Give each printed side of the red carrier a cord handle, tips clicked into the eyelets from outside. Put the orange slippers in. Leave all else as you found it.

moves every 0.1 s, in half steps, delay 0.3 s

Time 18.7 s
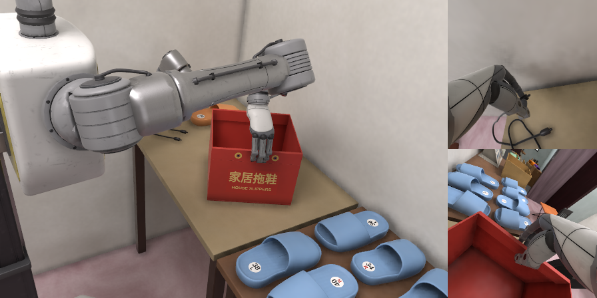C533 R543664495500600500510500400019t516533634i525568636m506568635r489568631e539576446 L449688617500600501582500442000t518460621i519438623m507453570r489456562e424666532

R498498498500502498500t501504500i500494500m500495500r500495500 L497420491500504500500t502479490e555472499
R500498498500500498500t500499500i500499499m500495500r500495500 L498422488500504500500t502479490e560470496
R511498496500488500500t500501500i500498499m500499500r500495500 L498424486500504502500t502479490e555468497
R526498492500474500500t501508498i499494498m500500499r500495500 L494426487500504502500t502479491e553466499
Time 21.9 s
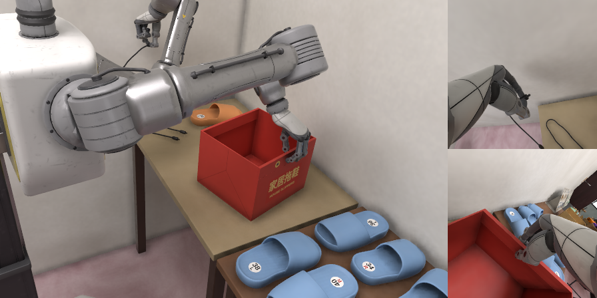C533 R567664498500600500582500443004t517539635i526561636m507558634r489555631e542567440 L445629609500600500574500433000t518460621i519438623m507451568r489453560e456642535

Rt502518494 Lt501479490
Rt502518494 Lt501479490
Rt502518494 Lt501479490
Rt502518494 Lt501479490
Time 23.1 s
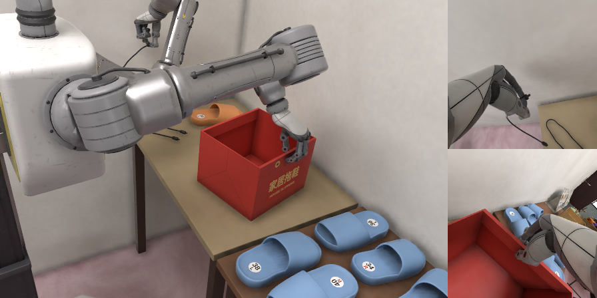C533 R567664498500600500582500443004t517539634i526561636m507558634r489554631e542567440 L445629609500600500574500433000t518460621i519438623m507451568r489453560e456642535

Rt502518494 Lt500479490
Rt502518494 Lt500479490
Rt502518494r500499500 Lt500479491
Rt502518493 Lt500479491
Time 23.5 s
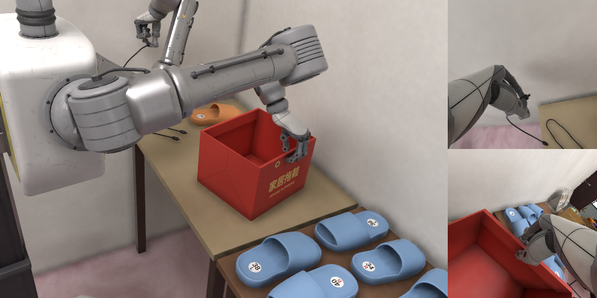C533 R567664498500600500582500443004t517539634i526561636m507558634r489554631e542567440 L445629609500600500574500433000t518460621i519438623m507451568r489453560e456642535

Rt502518493 Lt501479491
Rt502518493r500498499 Lt501479490
Rt502518494i497488496 Lt501479490
Rt502518494 L501498496500502500500t501479490
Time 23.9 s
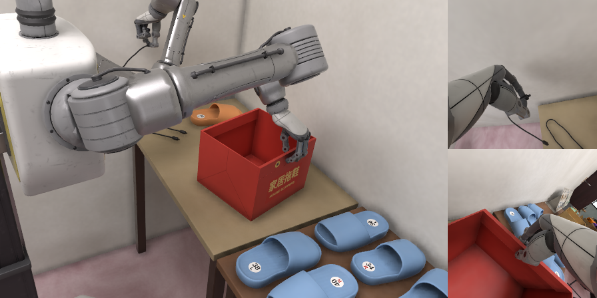C533 R567664498500600500582500443004t517539634i526561636m507558634r489555632e542567440 L445629609500600500574500433000t518460621i520438623m507451568r489453560e456642535

Rt502518494 L519498485500518500500t501479491e521496473
Rt502518493 L542498468500536500500t501479491e542494442
Rt502518493 L563500452500546502500t501479490e542500430
Rt502519493 L574502443500548502500t501479490e513520447
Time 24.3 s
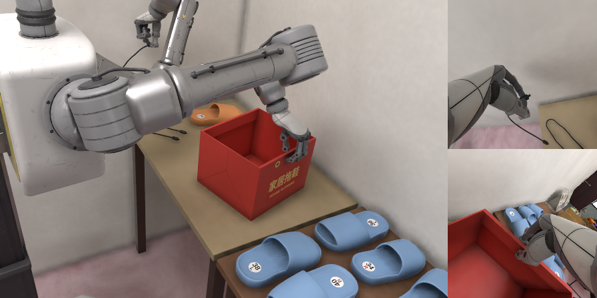C533 R567664498500600500582500443004t517539634i525561636m507558634r488554632e542567440 L445629609500600500573500432000t518460621i520438623m507451568r489453560e456642535

Rt502518494 L581506440500550500500t501479490e485536469
Rt502518493 L583510439500550500500t501479491e477538478
Rt501518493 L585510437498548500500t501479491e488528472
Rt501518493 L588508435498548500500t501479491e500516465
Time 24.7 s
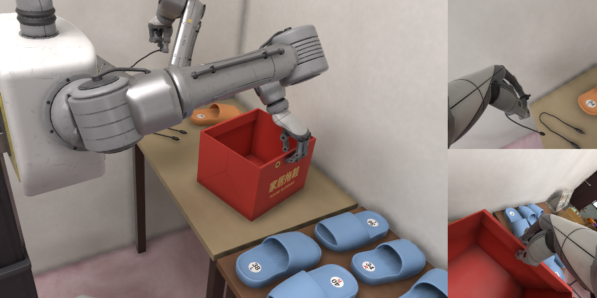C533 R567664498500600500582500443004t517539634i524560636m507558634r488555631e542567440 L460630599499600500546500411000t518460621i520438623m507451568r489453560e462643523

Rt501518493 L590508436498550500500t501479490e502512464
Rt501518494 L588508435498550500500t501479490e501510468
Rt501519494i499489496 L588506435498550500500t501479490e500510474
Rt501519494 L585508437500550500500t501479491e497510481
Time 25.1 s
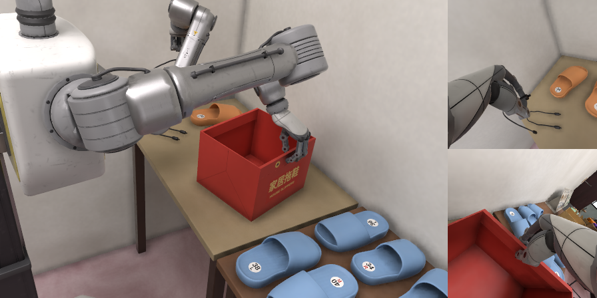C533 R567664498500600500582500443004t517539634i524560636m507558634r488555631e542567440 L479632586498600500511501401000t518460622i520438623m507451568r489453560e460650516

Rt501519493 L587508437500550498500t501479491e495510491
Rt501518493 L587508437498550498500t501479491e491508505
Rt501518493 L580514442498548500500t501479490e483510519
Rt501518493 L571524451498548500500t501479490e472514534
